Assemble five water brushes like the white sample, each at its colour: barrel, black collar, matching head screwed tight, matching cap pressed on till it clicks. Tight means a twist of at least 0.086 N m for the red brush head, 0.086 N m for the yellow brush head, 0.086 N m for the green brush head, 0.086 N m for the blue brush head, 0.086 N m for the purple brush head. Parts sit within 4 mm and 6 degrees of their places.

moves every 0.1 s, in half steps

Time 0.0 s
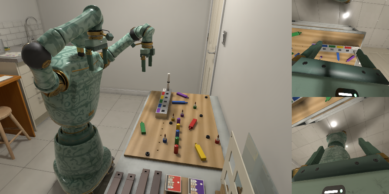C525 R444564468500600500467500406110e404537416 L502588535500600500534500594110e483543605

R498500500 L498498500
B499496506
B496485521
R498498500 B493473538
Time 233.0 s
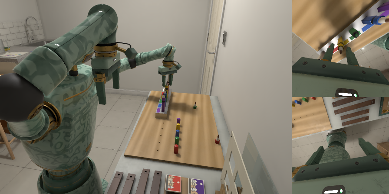C525 R471564388499600500480500402110e438537331 L534614530499600500410500456038e475583565

L503438490500478500500
L503450488500468500500
L505466488500464500500e506464492
L505478488500462500500e502466494
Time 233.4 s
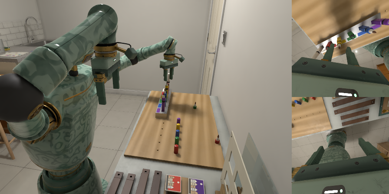C525 R471564388499600500480500402110e438537331 L535603528499600500424500435038e477576563

L505486486500462500500e506474492
L507490486500464500500e508482492
L507494486500464500500e506488494
L507498486500464500500e508492492
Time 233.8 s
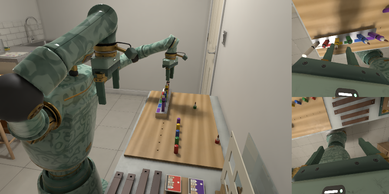C525 R471564388499600500480500402110e438537331 L537602524499600500445500416038e479571560

L507500486500464500500e508494494
L505502486500464500500e508494494
L505504484500464500500e508494494
L507504484498464500500e508494494
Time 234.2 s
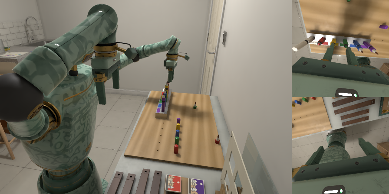C525 R471564388500600500480500402110e438537331 L538602521499600500467500406038e480570559

L507506486498462498500e508494494
L507508486500464500500e508494494
L507508484500464500500e510494491
Re500502500 L507508484500464500500e506494492
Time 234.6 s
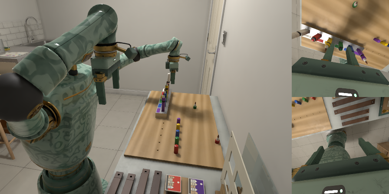C525 R471564388499600500480500402110e438537331 L540604518499600500498500400038e482569557

L505510484500464500500
L507510484500464500500
L507510482500464500500
L507512482500464500500
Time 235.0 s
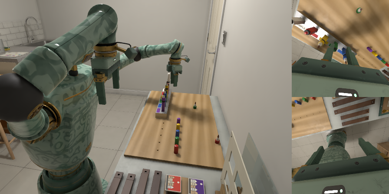C525 R471564388500600500480500402110e438537331 L542607514499600500525500403038e484568555

L509512481500464500500
L509514481500464500500
L509514481500462498500
L509514481500462498500
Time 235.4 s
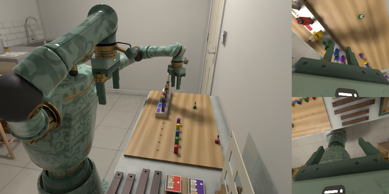C525 R471564388499600500480500402110e438537331 L544610510500600500552500414038e486567553

L509514479500464500500
L511514477500464500500
L511516475498464500500
L511516475498464500500
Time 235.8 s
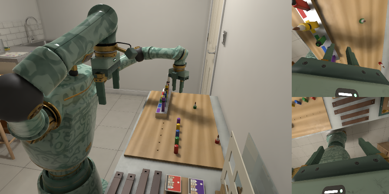C525 R471564388499600500480500402110e438537331 L546614505500600499573500432038e489567549

L512514473500466500500
L514514471500470500500
L512510471500478500500
L511506475500486500500
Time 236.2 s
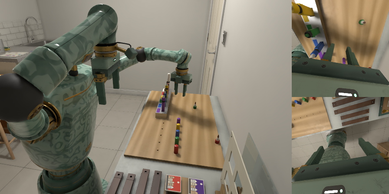C525 R471564388499600500480500402110e438537331 L549617499499600500585500448038e492566544

L507502484
hold
L500498500500500498500
hold
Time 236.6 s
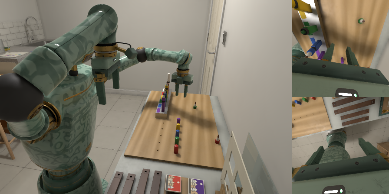C525 R471564388500600500480500402110e438537331 L550617497500600500586500449038e493566543

hold
hold
B502497500
B505492500
B509486500
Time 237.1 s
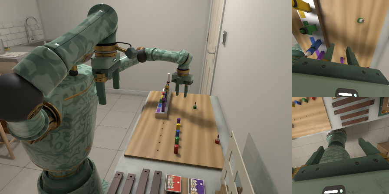C525 R471564387500600500480500402110e439537329 L551617496500600499586499449038e494566541

B512481500
B515476500
B518473500
B519470500
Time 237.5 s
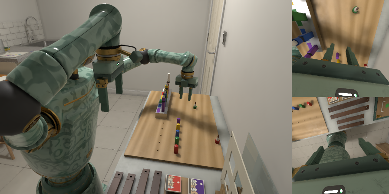C525 R475564377500600500480500402110e443537318 L554617486500600499586500449038e498566530

B520469500
B520469500
B519469500
B518471500
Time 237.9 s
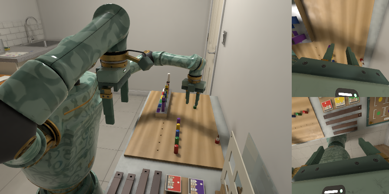C525 R482564360499600500480500402110e449537303 L561617469500600500586500449038e504566515

B516475500
B513480499
B510484500
B507489500
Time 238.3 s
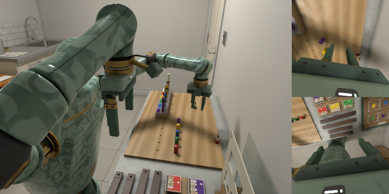C525 R485564350499600500480500402110e452537293 L565617459500600500586500449038e508566505

hold
hold
hold
hold
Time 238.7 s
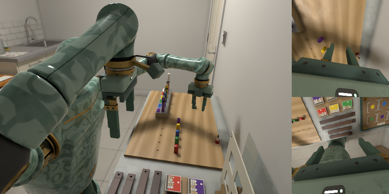C525 R486564349500600500480500402110e453537291 L565617458500600500586500449038e508566503

hold
hold
hold
L502486496500490500500
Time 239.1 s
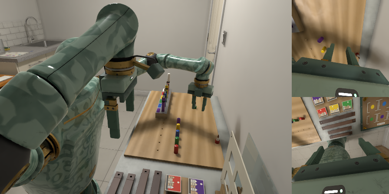C525 R486564349499600500480500402110e453537291 L565617458500600500586500449038e508566503

L505474488500478500500
L507476484500468500500
L507486482500464500500
L509492481500462500500
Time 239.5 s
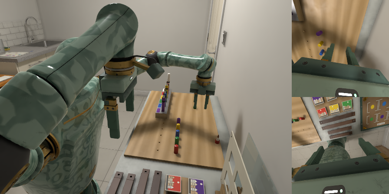C525 R486564349500600500480500402110e453537291 L567613455500600500595500469038e509562499

L511496479500462500500
L511500481500462500500
L509500481500462500500
L509500481500462500500
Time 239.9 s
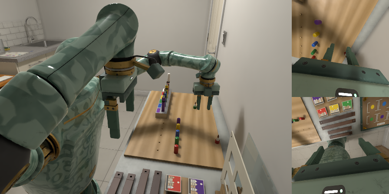C525 R486564349499600500480500402110e453537291 L569613450500600500600500497038e511560494

L509502479498462500500
L509504479498462500500
L509504481500462500500
L509504481500462500500
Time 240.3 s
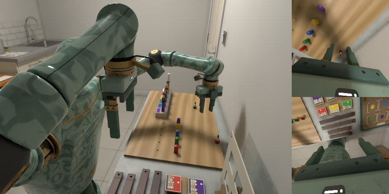C525 R486564349499600500480500402110e453537291 L571614446500600500596500526038e513559490

L509506481500462500500
L509506481500462500500
L511506481500462500500
L511508481500462500500
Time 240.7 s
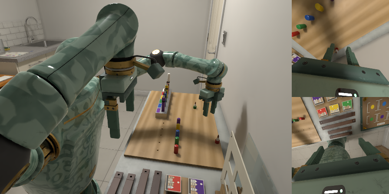C525 R486564349500600500480500402110e453537291 L574616442500600500585500553038e515558484

L509508479500462498500e511512481
L509508479500462498500e511518485
L509510481500464500500
L509510481500462500500
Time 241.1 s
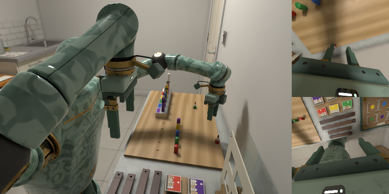C525 R486564349500600500480500402110e453537291 L576618437500600500566500575038e517561480

L509510481500462500500e509512479
L511510479498462500500e509514479
L511512481498462500500e509510477
L509512481500462500500e507514480
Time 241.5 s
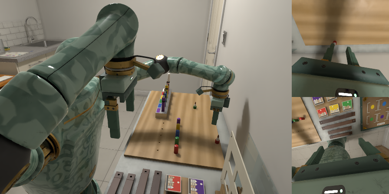C525 R486564349499600500480500402110e453537291 L578620434500600500545500589038e519563475

L509514481500462500500e509518479
L509514481500462500500
L509516481500464498500
L509518481500466498500e509518479
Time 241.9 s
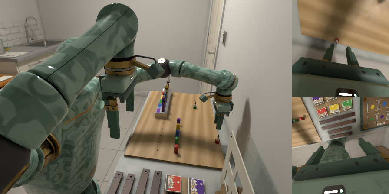C525 R486564349499600500480500402110e453537291 L580623429499600500517500599038e520566470

L507520486500468500500
L505520488500476500500
L504516492500484500500
L502508496
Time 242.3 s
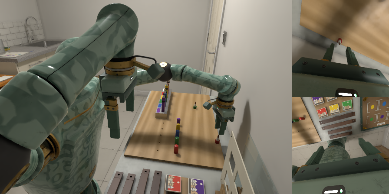C525 R486564349499600500480500402110e453537291 L582628426500600500495500600038e522569466

hold
hold
hold
hold
L496510500500500498500
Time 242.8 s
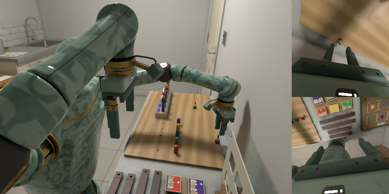C525 R486564349499600500480500402110e453537291 L582629426500600500494500600038e522570466

L494522498
L496528498
L500530498
L498538500
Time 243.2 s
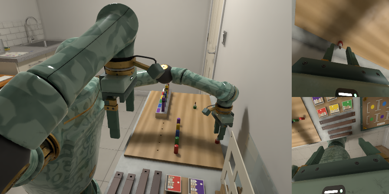C525 R486564349499600500480500402110e453537291 L582636426500600500494500600038e522572467

L498544500
L500536500
L500524500
L498510500
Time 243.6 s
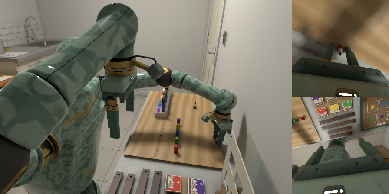C525 R486564349499600500480500402110e453537291 L582643426500600500494500600038e523576467

hold
hold
L500500500500498500475
hold
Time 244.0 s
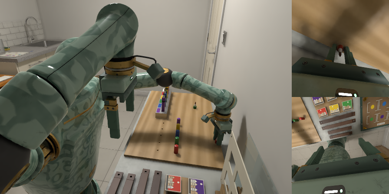C525 R486564349500600500480500402110e453537291 L582643426500600500494500600027e523577467

hold
hold
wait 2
L495470510
L489442523
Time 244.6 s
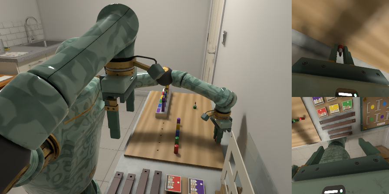C525 R486564348499600500480500402110e453537291 L581639427501600500493500600018e523575468

L481432547
L470438570
L467442584e467458586
L465448586e465464580
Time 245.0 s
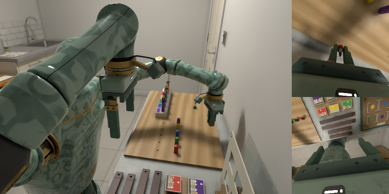C525 R486564349499600500480500402110e453537291 L576626442501600500493500600018e518566483

L463452588e459472581
L463456590
L461456592
L461458592
